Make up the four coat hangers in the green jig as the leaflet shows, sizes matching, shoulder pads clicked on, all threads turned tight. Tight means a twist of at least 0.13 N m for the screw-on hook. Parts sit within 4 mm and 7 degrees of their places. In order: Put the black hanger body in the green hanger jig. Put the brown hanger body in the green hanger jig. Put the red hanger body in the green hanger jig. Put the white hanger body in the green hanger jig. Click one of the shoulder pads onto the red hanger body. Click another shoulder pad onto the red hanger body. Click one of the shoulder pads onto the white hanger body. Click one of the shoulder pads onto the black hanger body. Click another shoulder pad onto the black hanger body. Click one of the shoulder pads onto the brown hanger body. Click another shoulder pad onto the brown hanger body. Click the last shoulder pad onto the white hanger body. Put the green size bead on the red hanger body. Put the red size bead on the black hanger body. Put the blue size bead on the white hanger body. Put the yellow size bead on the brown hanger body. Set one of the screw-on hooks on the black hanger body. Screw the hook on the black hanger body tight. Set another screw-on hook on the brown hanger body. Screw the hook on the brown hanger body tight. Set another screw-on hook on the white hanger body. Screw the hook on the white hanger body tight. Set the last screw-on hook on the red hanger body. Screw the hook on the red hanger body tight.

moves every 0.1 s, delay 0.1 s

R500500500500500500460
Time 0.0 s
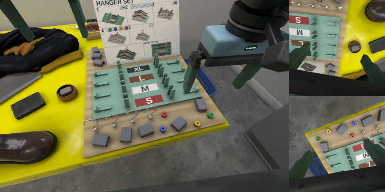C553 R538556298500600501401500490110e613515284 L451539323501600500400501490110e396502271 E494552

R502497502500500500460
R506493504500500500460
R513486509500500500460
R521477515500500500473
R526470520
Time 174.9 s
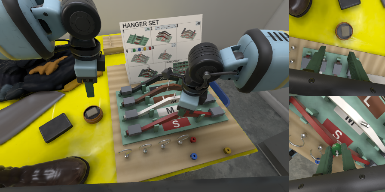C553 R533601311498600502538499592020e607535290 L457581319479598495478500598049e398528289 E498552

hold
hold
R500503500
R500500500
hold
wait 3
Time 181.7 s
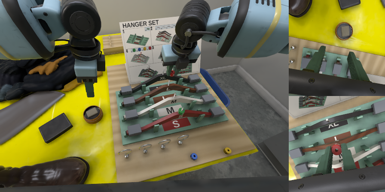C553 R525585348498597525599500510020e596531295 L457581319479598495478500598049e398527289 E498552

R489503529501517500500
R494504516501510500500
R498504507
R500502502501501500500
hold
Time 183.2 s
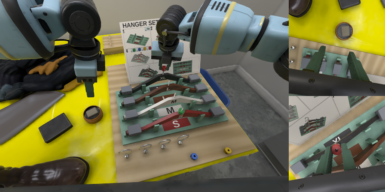C553 R521593362504597526599500487020e580535301 L457580319479598495478500598049e398527289 E498552

hold
hold
hold
R500505500
R500511499
R500515499
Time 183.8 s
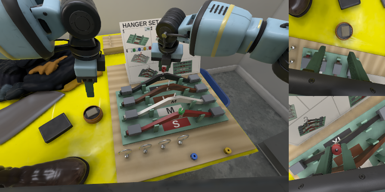C553 R521595362504597526599500487020e580535301 L457580319479598495478500598049e398527289 E498552

R500514500500500500514
R500509500
hold
hold
hold
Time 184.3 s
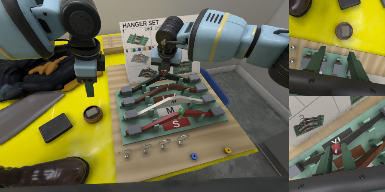C553 R521599362504597526599500487020e579538301 L457580319479598495478500598049e398527289 E498552

hold
hold
hold
R500498500
R500492500
R501485500500499500503
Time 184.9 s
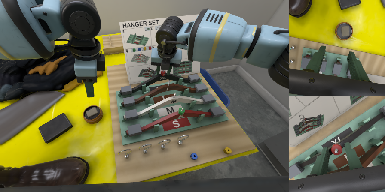C553 R521599362504597525599500487034e579538301 L457580319479598495478500598049e398527289 E498552

R502478494500495500500
R504474486500488500500
R507480473500478500500
R510489461499469501500
R512496453499462501500
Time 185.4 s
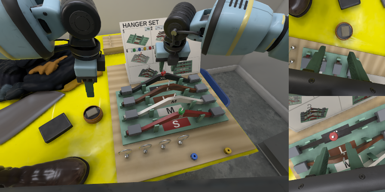C553 R524588351496597525598500518037e592533297 L457580319480598495478500598049e398527289 E498552

R513498450500459500500e545500479
R513500448500459500500e540498478
R513500447499459500500
R514500447498459500500
R514500447499459501500
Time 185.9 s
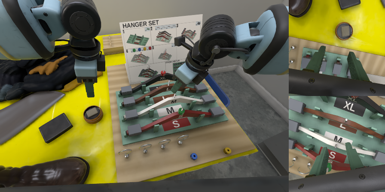C553 R530588326481597518565499576037e610533288 L457581319480598495478500598049e398528289 E498552

R514499447499458501500
R515499446499458500500
R515500446499458500500
R515500447499459500500e520501479
R515502449499461500500e517502481
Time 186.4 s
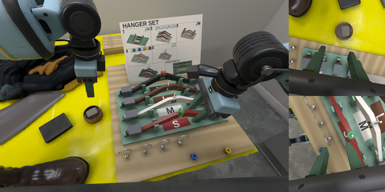C553 R538588297474597499493499600037e624536275 L457581319480598495478500598049e398528289 E498552

R514505453499464500500e514505484
R511517464498473500500e510509489
R507528478499483500500e505512494
R504538490499492500500e501518498
R502545497e498520501
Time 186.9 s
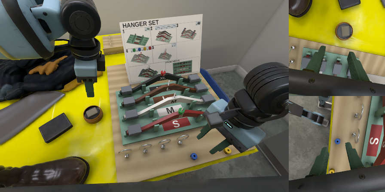C553 R543597279478597487447500585037e630540268 L457581319480598495478500598049e398528289 E498552

R501546499e499520501
R500542499e497518502 L500500500
R500532500
R500520500
R500509500
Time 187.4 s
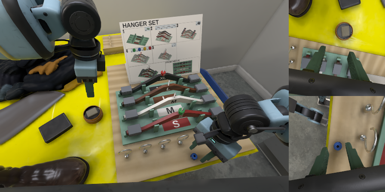C553 R544617278478596486446500584037e629549268 L457581319479598495478500598049e398527289 E498552

R500503500
hold
R500500500500499500500
hold
hold
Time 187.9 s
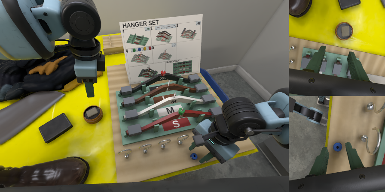C553 R544619278478596486446500584037e629550268 L457581319479598495478500598049e398527289 E498552

R501505500
R502511500
R502516500
R501517500
R500514500501500500500
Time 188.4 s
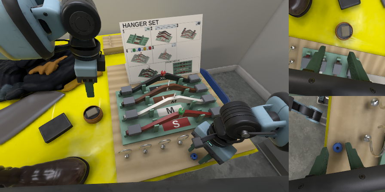C553 R544624278478596485446500584037e629552268 L457581319479598495478500598049e398527289 E498552

R500510500
R500505500
R500502500
hold
R500500500500500500463
hold
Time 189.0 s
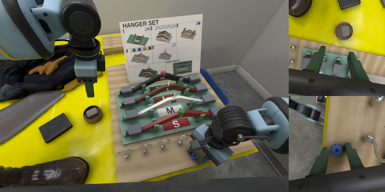C553 R544628278478597486446500584037e629555268 L457581319479598495478500598049e398527289 E498552

hold
hold
hold
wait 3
R500492500
R500481500
